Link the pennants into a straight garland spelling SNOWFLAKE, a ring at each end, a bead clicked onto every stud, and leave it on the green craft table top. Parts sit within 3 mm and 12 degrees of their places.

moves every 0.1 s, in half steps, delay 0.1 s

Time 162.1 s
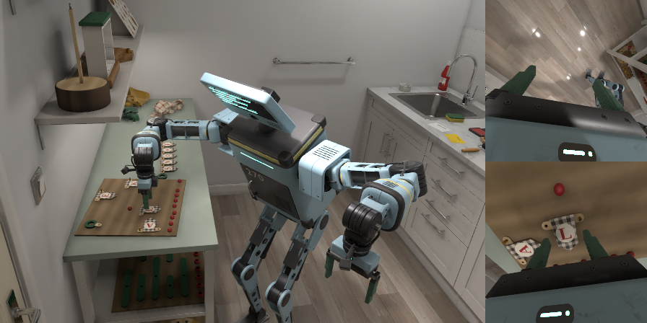C528 R413734591500600500494500600063e411685667 L578695444500600500428500569110e627644504

hold
R500500500
hold
hold
R500512500
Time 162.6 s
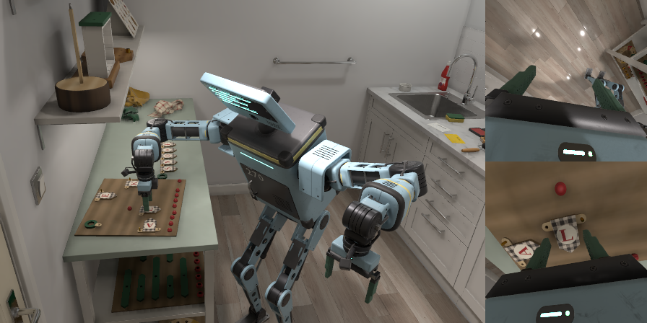C528 R413735590500600500494500600063e411685667 L578695444500600500428500569110e627644504

R502524500
R502530500
R502526500
R500516502
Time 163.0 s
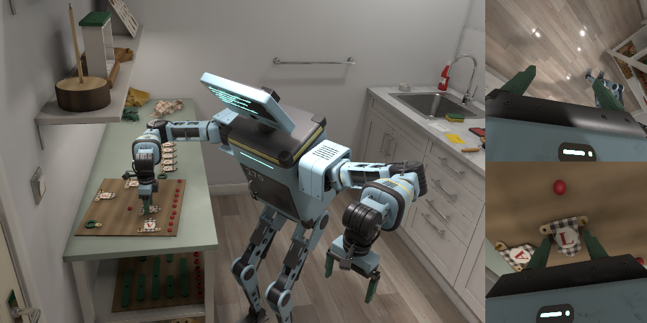C528 R413740590500600500494500600063e411687668 L578695444500600500428500569110e627644504

R500506500
hold
hold
R500500500500500500460
R500500500500500500460
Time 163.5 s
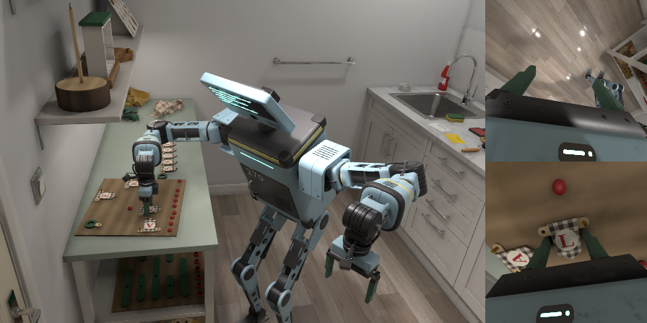C528 R413741590500600500494500600063e411688668 L578695444500600500428500569110e627644504

R500500500500500500460
R500500500500500500460
R500498500500500500490
R500486500500500500490
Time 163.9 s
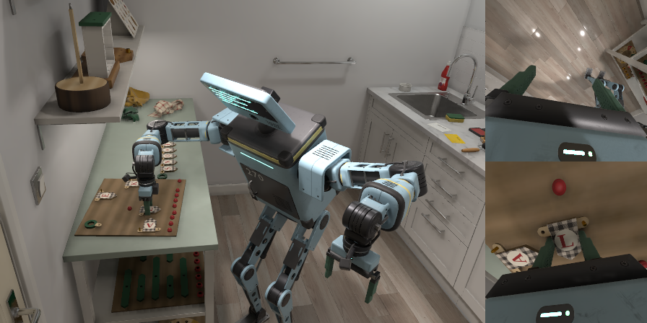C528 R413741590500600500494500600047e411688668 L578695444500600500428500569110e627644504

R499470504500500500490
R497454520
R498448543
R495462581e519472576
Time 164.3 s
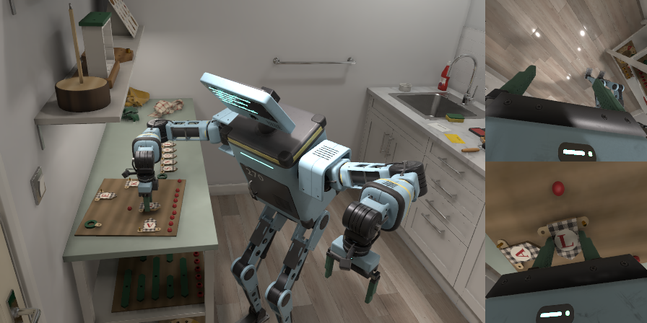C528 R413736592500600500494500600047e411686669 L578695444500600500428500569110e627644504

R494484614500498500500
R492496628500496500500
R494500630
R493500626502498499500
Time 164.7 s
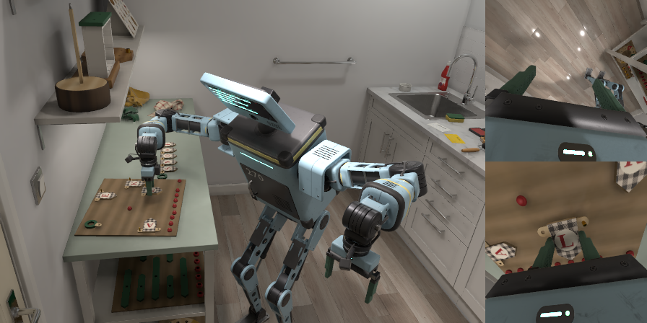C528 R411731614500600499493501600047e418681691 L578694444500600500428500569110e627644504

R492500628502498499500
R492498628500498498500
R494498630500496500500
R494500628e599478575
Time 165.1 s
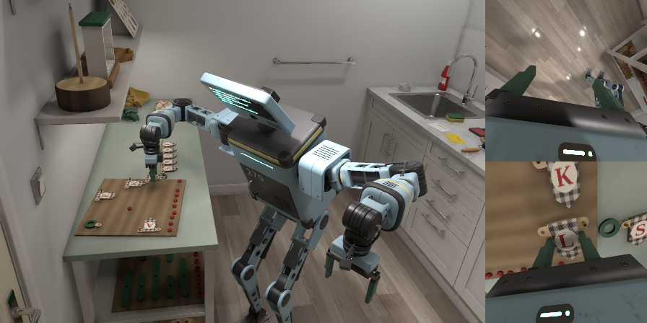C528 R409731641500600500491500600047e434675714 L578695444500600500428500569110e627644504

R492500628502498500500e596484562
R492500630502498499500e593486551
R492500628e587488541
R492500628500498500500
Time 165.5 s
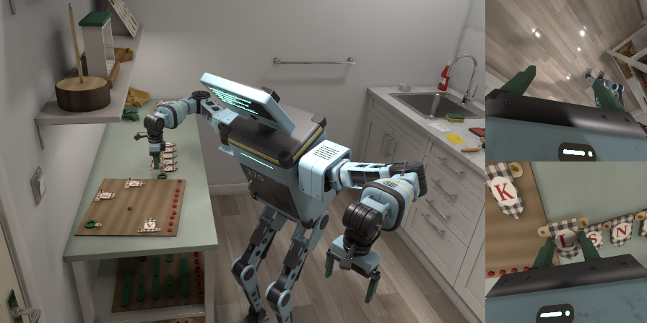C528 R407731668500600500489500599047e455671728 L578694444500600500428500569110e627644504

R494498630500496500500
R494500628
R492500628502496500500e551498512
R492500628e541506510
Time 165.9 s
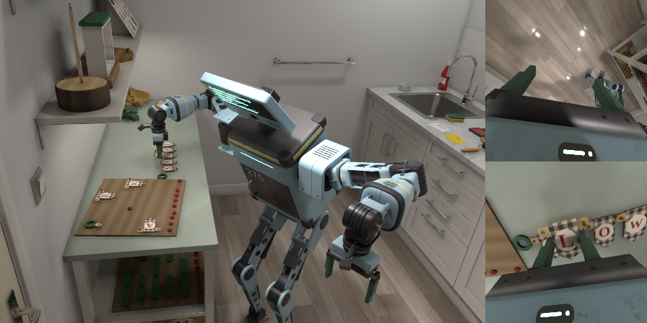C528 R405731696500600499487501599047e471668734 L578695444500600500428500569110e627644504

R494500628502498499500e530502505
R494498628502498499500e520502503
R492498628500496500500
R492498628
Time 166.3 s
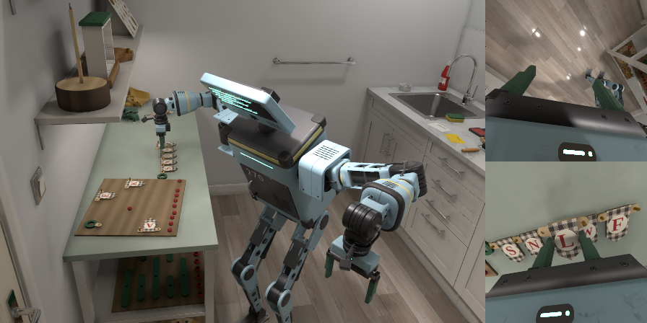C528 R403731723501600500485500599047e478669736 L578695444500600500428500569110e627645504

R492500628502498500500
R491500627502498500500
R492504621502496500500
R493518599
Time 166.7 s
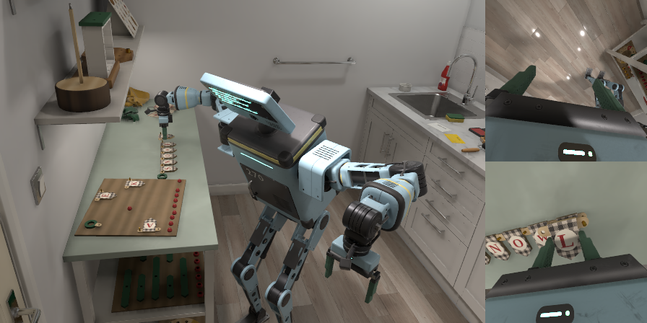C528 R400731751500600499483501599047e475670735 L578694444500600500428500569110e627644504

R495534573
R495538538
R495534511
R497520497
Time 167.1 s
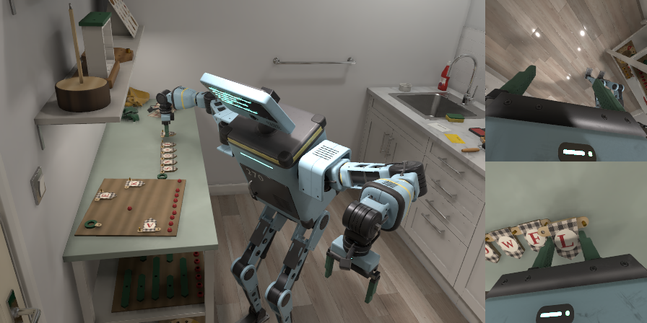C528 R399736768500600499482501598047e468674734 L578694444500600500428500569110e627644504

hold
hold
hold
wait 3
R499506498
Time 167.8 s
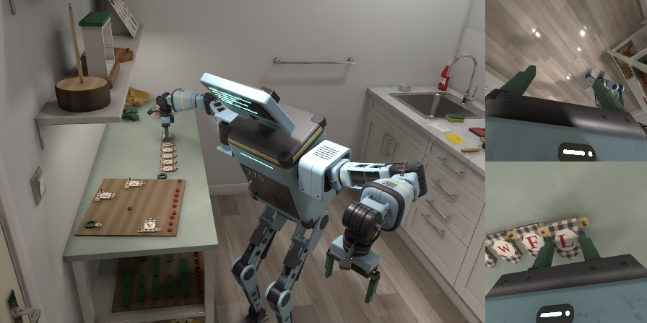C528 R399739767500600500482500598047e468675734 L578695444500600500428500569110e627644504

R499512498500498500500
R500516498
R502516500
R502516500
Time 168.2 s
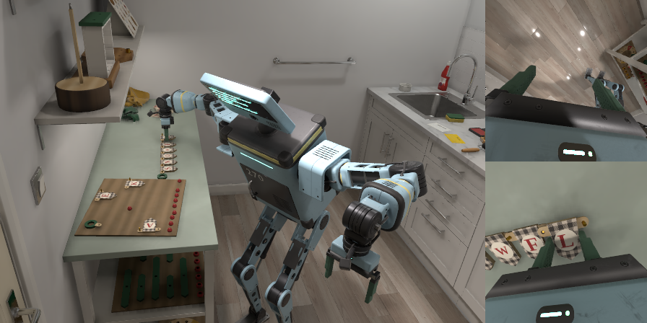C528 R399742767500600500481500598047e468676734 L578695444500600500428500569110e627644504

R500512500
R500508500
hold
hold
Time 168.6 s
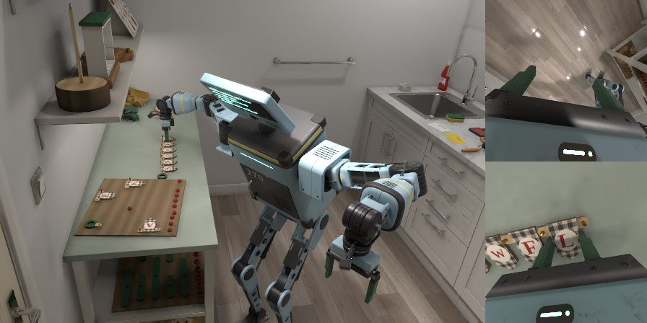C528 R399744767500600500481500598047e468677734 L578695444500600500428500569110e627644504

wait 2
R500500500500500498513
hold
R500500500500500500500
hold
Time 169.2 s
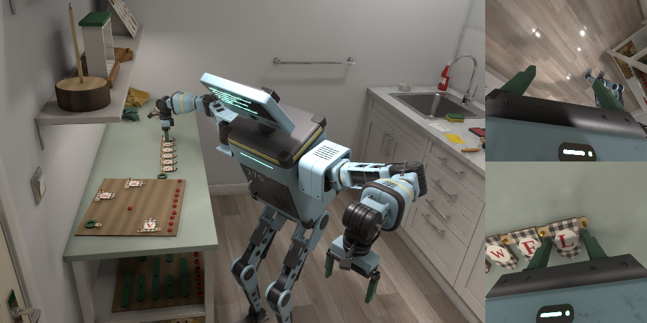C528 R399744767500600500481500598060e467677734 L578695444500600500428500569110e627644504

R500492500
R500480500
R501460496
R501438486500498500500
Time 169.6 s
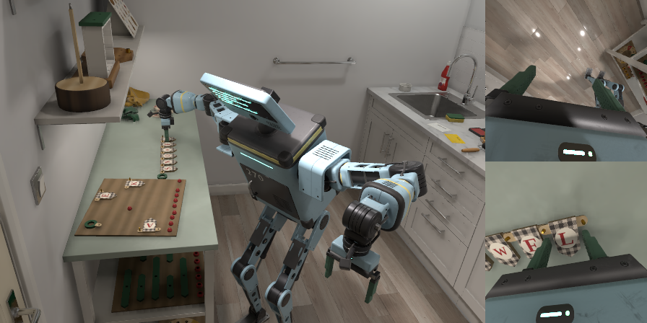C528 R399741767500600500481500598060e468676734 L578695444500600500428500569110e627644504

R502440455500490500503
R505464417500482500500e541484510
R508488389500476500500e547494509
R509498377498474500500
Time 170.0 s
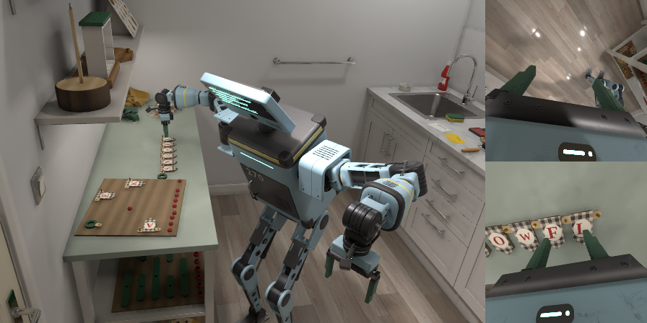C528 R400731754500600501472499596063e474671735 L578694444500600500428500569110e627644504

R510500371498474500500
R510502371498472500500
R510502371498472500500
R508502370498472500500e488504499
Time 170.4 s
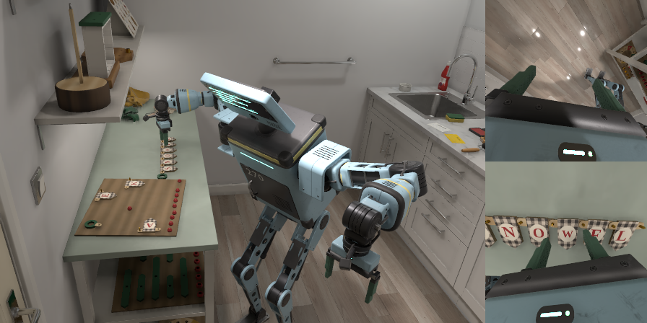C528 R403731727500600501453499589063e479669736 L578695444500600500428500569110e627644504

R508502370498474500500e478506497
R508502370498474500500e466504494
R510502371498472500500e457506492
R509500373498472500500
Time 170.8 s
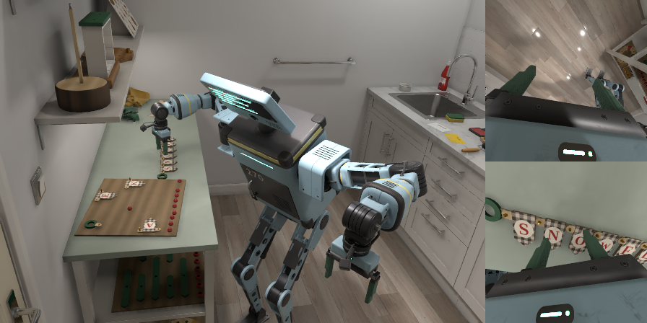C528 R406731700500600501437499578063e475669735 L578695444500600500428500569110e627644504

R509502373498472500500
R509502373499474498500
R508500372498474500500e415514468
R508500370500472500500e407520460
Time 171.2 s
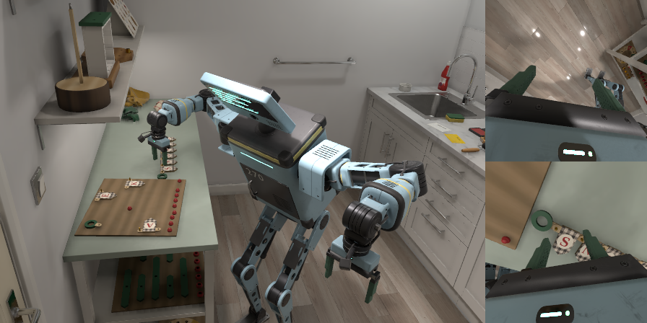C528 R409731673500600500423500563063e462670731 L578695444500600500428500569110e627644504

R510500371500472500500e401522448
R510500371498474500500
R509500373498474500500
R510502371498472500500
